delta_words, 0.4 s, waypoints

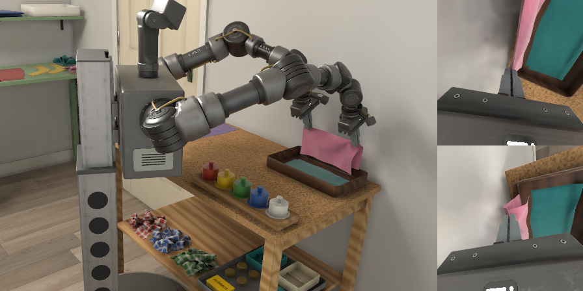R 514 535 1473, 32 91 28, -68 42 -60, 2. L 376 535 1625, 32 91 28, -68 42 -60, 2. Base. Camera 687, 2 36 93, 100 -6 0

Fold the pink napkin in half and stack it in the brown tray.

R down 13 near 1 tipaway 0 close 2 L right 1 down 14 away 1 tipaway 0 open 2 B500500500
